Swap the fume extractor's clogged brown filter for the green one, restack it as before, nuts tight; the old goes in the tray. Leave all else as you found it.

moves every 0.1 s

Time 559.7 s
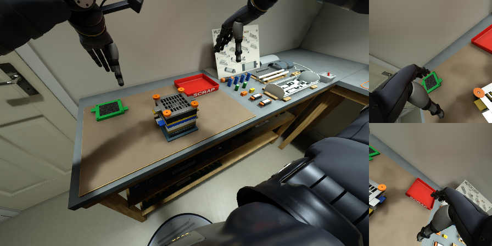C545 R542539375500600500455500589096t515488623i521606624m504606625r487607622l472604602e608510298 L449547350500600500546500411096t515512623i521394624m504394625r487393622l472396602e406524273 E472546

hold
Lm500502500
Li498500500m500519499r500511501l500502501
Li496500500m500544485r500542494l502524507
Li495500500m502554462r502563467l506554496
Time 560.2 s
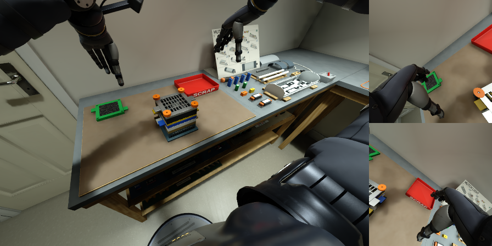C545 R542539375500600500455500589096t515488623i521606624m504606625r487607622l472604602e608510298 L449547350500600500546500411085t515512623i518395624m504429616r487425619l473412608e406524273 E472546

Lm502540457r503549448l507560468
Li498500500m502516470l505537455
Lr501503481l501510466
Lm500501494l500500486
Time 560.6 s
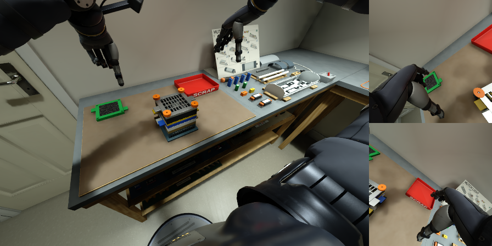C545 R542539375500600500455500589096t515488623i521606624m504606625r487607622l472604602e608510298 L449547350500600500546500411072t515512623i515395624m506456578r490460571l478462564e406524273 E472546

Lm500500496r500500498l500498495
Rm500498500 Lm500500497r500499496l500499497
Ri498500500m500481499r500489501l500498501
Ri496500500m500456485r500458494l502476507 Lr500500498
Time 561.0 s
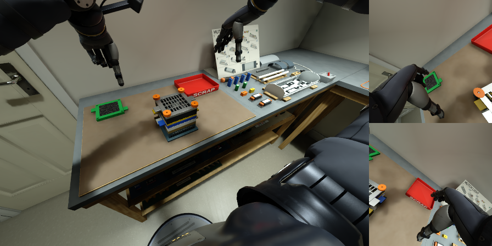C545 R542539375500600500455500589096t515488623i520606624m504593625r487598622l472602604e608510298 L449547350500600500546500411072t515512623i515394624m506456575r490460567l478461560e406524273 E472546

Ri495500500m502446462r502437467l506446496 Lr500500499
Rm502460457r503451448l507440468
Ri498500500m502484470l505463455
Rl501490466
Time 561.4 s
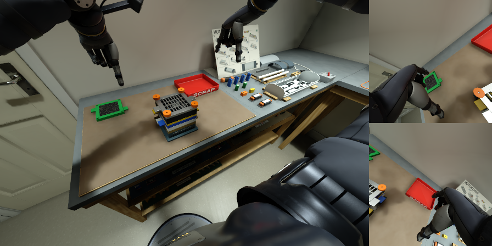C545 R542539375500600500455500589071t515488623i516604624m506544581r490540574l479538576e608510298 L449547350500600500546500411072t515512623i515394624m506456575r490460566l478461560e406524273 E472546

Rm500499494l500500486
Rt500501500i500499500m500500496r500501495l500501494 Lt500499500i500501500
R500497500t500509501i500491501m500500497 L500497500t500491502i500509502
R500492500t500514501i500488501 L500492500t500488501i500512501
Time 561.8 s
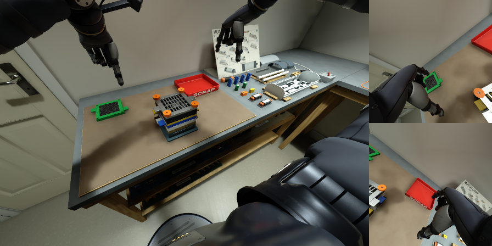C545 R542538375500600500455500589063t515494624i515599625m506544575r490541567l479539560e608510298 L449546350500600500546500411064t515507624i515400625m506456575r490460566l478461560e406524273 E472546

R500492499t500515501i500485501r500500499 L500492499t500486501i500515501
Rt500513500i500486500 L500496499t500489500i500512500
Rt500513500i500487500 Lt500489500i500512500
Rt500513500i500488500 Lt500489500i500512500
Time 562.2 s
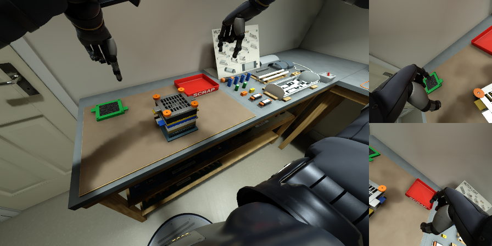C545 R542536374500600500455500589036t515511624i515581625m506544575r490540566l479539560e608509298 L449544350500600500546500411040t515492625i515418625m506456575r490460566l478461560e407523273 E472546

Rt500512500i500490500 Lt500489500i500512500
Rt500508499i500492499m500500499r500500499l500500499 Lt500490500i500505500
Rt500497500i499500500r500499500 Lt500496500i500502500
Rt500501500i500499500 Lt501486497i502517496m500500498r500500498l501500498
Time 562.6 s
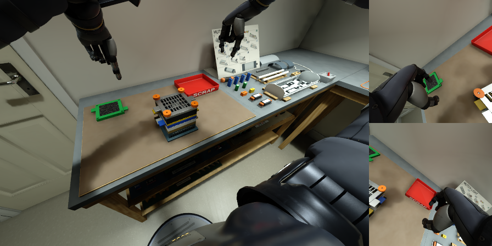C545 R542536374500600500455500589026t515518624i515574625m506544574r490540566l478539559e608509298 L449544350500600500546500411025t515481625i516426625m506456574r490460566l478461560e407523273 E472546

Rt501518496i502482496m500500499r500500499l501500499 Lt500497500i500503500m500500499r500500499l501500500
Rt500501500i500499500m500500501r500501500l501500501 L501501500500500499500t501485497i501514497m500500499r500500499l500500499
Rt500498501i499504501m500500501l500500501 L504502499500500497500t499504501i498493502m500500501r500500501l500500501
Rr500500501 L507504498499500494500e498501499
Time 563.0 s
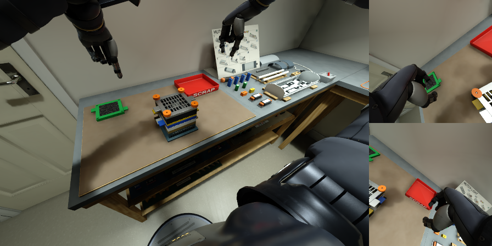C545 R542536374500600500455500589020t515522624i515571625m506544574r490541566l479539560e608509298 L450545349503600500546498411013t515473624i516433625m506456574r490460566l479461559e406523273 E472546

L510506498499500491500i499491501e497501498
L513507498499500488500e495503498
L517508496498500486500e495504499
L520508495497499483500e494505498
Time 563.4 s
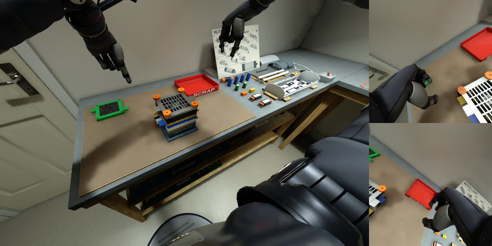C545 R542536374500600500455500589022t515521625i515572625m506544574r490540566l478539560e608509298 L457548348522597497545487411022t515479624i515428625m506456574r490460566l479461560e405524272 E472546

L523508493496498480500e493505497
L525506491495497477500e492506497
L527504490493496474500e492507497
L529501488491495472500e492507497
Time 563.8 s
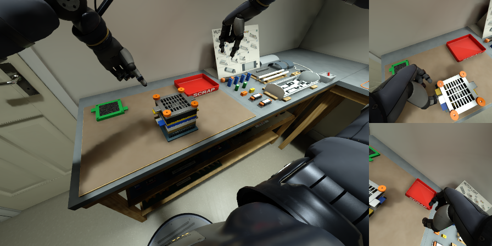C545 R542536374500600500455500589022t515521625i515572625m506544574r490540566l478539560e608509298 L470550344556583491540463416022t515479624i515428625m506456574r490460566l479461560e402526271 E472546

L530498487489493470500e491507496
L530493486487492468500e490509496
L528488485484491466500e489510495
L526483486481489465500e489510494
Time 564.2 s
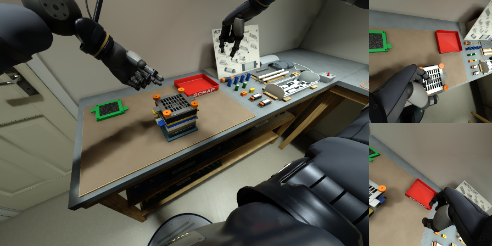C545 R542536374500600500455500589022t515521625i515572625m506544574r490540566l478539560e608509298 L485545337589543487524430433022t515479624i515428625m506456574r490460566l479461560e397530269 E472546

L522478488477487464500e489511494
L518474490474487463500e489511494
L512471493471486462500e488513493
L505469497467486461500e488512492
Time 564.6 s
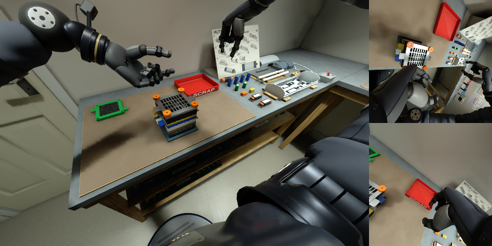C545 R542536374500600500455500589022t515521625i515572625m506544574r490540566l478539560e608509298 L492530334599486502487406470022t515479624i515428625m506456574r490460566l479461560e392535266 E472546

L497470502463486461500e488512491
L490470508461486462500e489511491
L483468514462485462500e489510490
L475461520466484461500e490506490
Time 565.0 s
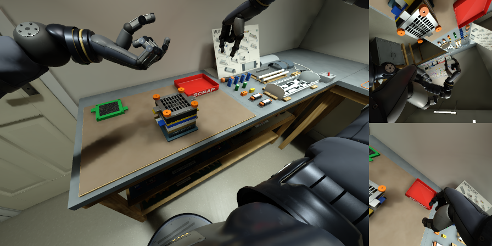C545 R542536374500600500455500589022t515521625i515572625m506544574r490540566l478539560e608509298 L486515340572447544436424513022t515479624i515428625m506456574r490460566l479461560e387539262 E472546

L467456525471482461500e492500490
L458458528472480462500e492498489
L453467528471481464500e493497489
L450480525470482465500e493497489
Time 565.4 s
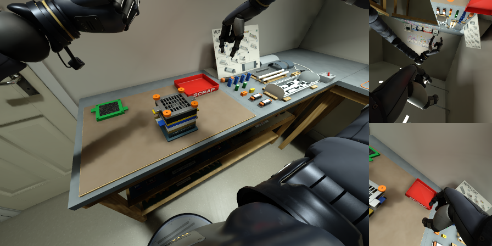C545 R542536374500600500455500589022t515521625i515572625m506544574r490540566l478539560e608509298 L465499354522449583403478512022t515479624i515428625m506456574r490460566l479461560e384537257 E472546

L450493522469482466500e494497490
L452504517468483467500e493497488
L456514511467484469500e494497489
L462522504467485471500e495497490
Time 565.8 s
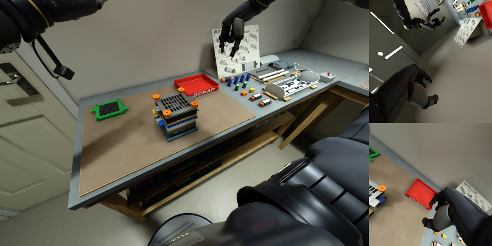C545 R542536374500600500455500589022t515521625i515572625m506544574r490540566l478539560e608509298 L443504362484495599405526485022t515479624i515428625m506456574r490460566l479461560e381536252 E472546

L468530498467487473500e495497490
L474533491467488475500e495497490
L480534485468489477500e496496490
L487535479468491479500e496496490
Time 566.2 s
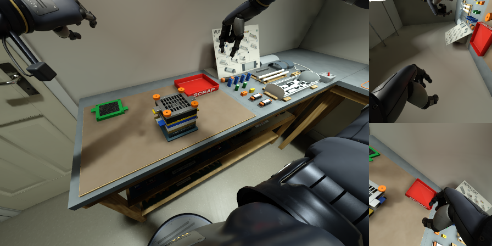C545 R542536374500600500455500589022t515521625i515572625m506544574r490540566l478539560e608509298 L433521357476550583424543452022t515479624i515428625m506456574r490460566l479461560e379534248 E472546

R500499500 L491535474469492482500e496497491
L495531470470493484500
L499528467472494486500
L501524465474495488500
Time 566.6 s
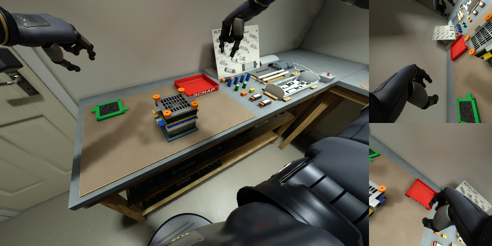C545 R542536375500600500455500589022t515521625i515572625m506544574r490540566l478539560e608509298 L431536342485585551439533428022t515479624i515428625m506456574r490460566l479461560e377534243 E472546

L502520466476496490500
L503516467478497492500
L503513468480498493500
L503510471482499494500
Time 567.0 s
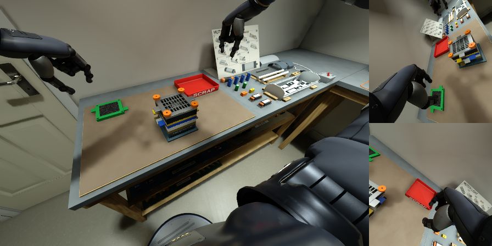C545 R542536375500600500455500589022t515521625i515572625m506544574r490540566l478539560e608509298 L432543328494597524445517418022t515479624i515428625m506456574r490460566l479461560e376533240 E472546

L503507474484499496500
L502505478487500497500
L502503482490500497500
L501502487493500498500
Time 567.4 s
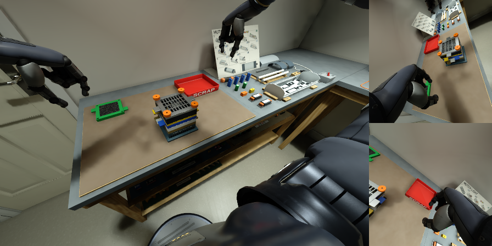C545 R542536375500600500455500589022t515521625i515572625m506544574r490540566l478539560e608509298 L434546316500600503446502416022t515479624i515428625m506456574r490460566l479461560e376533239 E472546

L501501492495500499500
L501501496
hold
L500500500
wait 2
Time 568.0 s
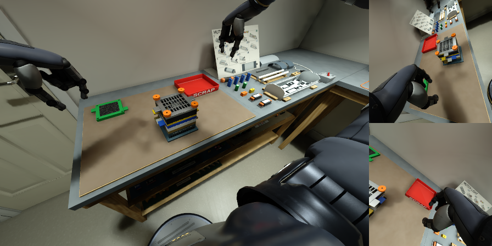C545 R542536375500600500455500589022t515521625i515572625m506544574r490540566l478539560e608509298 L434546314500600500446500416022t515479624i515428625m506456574r490460566l479461560e376533239 E472546

hold
R499500499499501502500
R498500498498502505500
R497500496496503509500e505505497
R496499495494505513500e507506495
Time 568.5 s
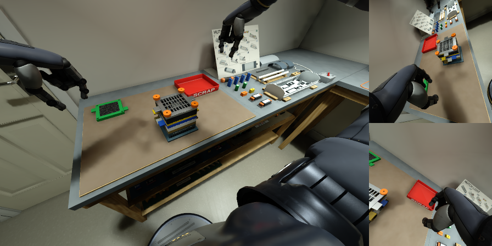C545 R540536373492600497458500591022t515521625i515572625m506544574r490540566l478539560e609510298 L434546314500600500446500416022t515479624i515428625m506456574r490460566l479461560e376533239 E472546

R495498494493507517500e509508495
R493496492491508521500e511510494
R492494491488509524500e511512494
R490491491485510527500e512514494
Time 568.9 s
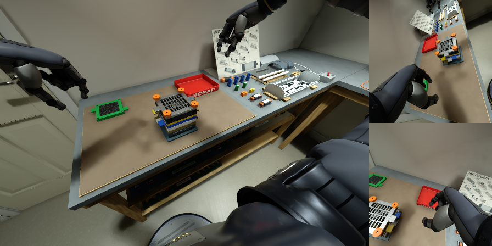C545 R536534370461591486469501595022t515521625i515572625m506544574r490540566l478539560e613514295 L434546314500600500446500416022t515479624i515428625m506456574r490460566l479461560e376533239 E472546

R489488491483511530500e513517495
R490483492480512534500e514520495
R491479493476512537500e513522496
R493475495472511539500e512524497
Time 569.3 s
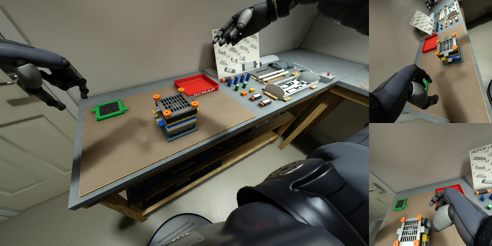C545 R530526366419553475482518597022t515521625i515572625m506544574r490540566l478539560e619523293 L434546314500600500446500416022t515479624i515428625m506456574r490460566l479461560e375533239 E472546

R496471497469509540500e511526499
R499468500465508542500e510528501
R502468504461506543500e508530504
R506469508457502544500e505530507
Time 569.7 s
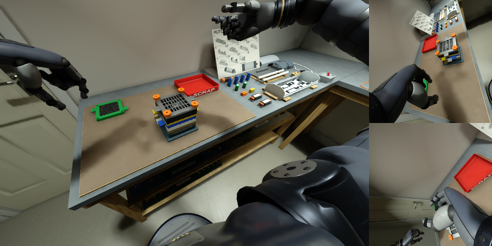C545 R529509366405480478471552580022t515521625i515572625m506544574r490540566l478539560e623535293 L434546314500600500446500416022t515479624i515428625m506456574r490460566l479461560e376532239 E472546

R508472513453498544500e503529508
R509478518450494544500e500530512
R507485522448490543500e497530516
R502492524446486541500e494526518
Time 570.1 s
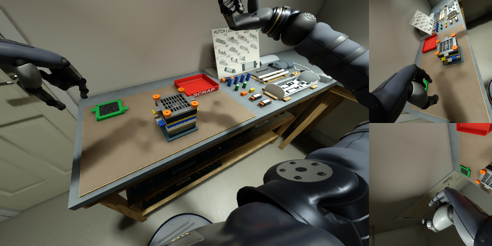C545 R534497375441420513426560530022t515521625i515572625m506544574r490540566l478539560e623548298 L434546314500600500446500416022t515479624i515428625m506456574r490460566l479461560e375532239 E472546

R495500525444482539500
R485508524442478537500e488522523
R474514520442474534500e484517524 Le500498500
R463518515442471531500e482511526 Le501499500
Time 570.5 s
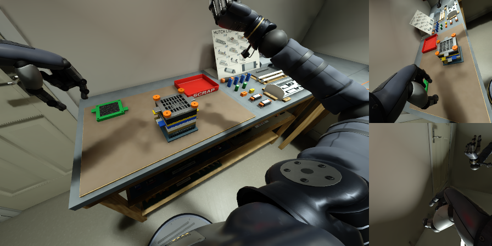C545 R531500387472428564404515475022t515521625i515572625m506544574r490540566l478539560e618558308 L434546314500600500446500416022t515479624i515428625m506456574r490460566l479461560e375533239 E472546

R451522511441472526500e479508528
R443527507440476519500
R439530500443480511500
R437532489447482504500
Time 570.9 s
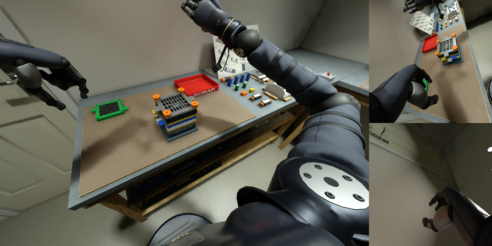C545 R505515392454498589428442462022t515521625i515572625m506544574r490540566l478539560e607558321 L434546314500600500446500416022t515479624i515428625m506456574r490460566l479461560e376532238 E472546

R438533476450483498500
R441533463453485493500e470487523 Le500500500
R447532453457486489500e471481519
R456530446460488486500e470479517
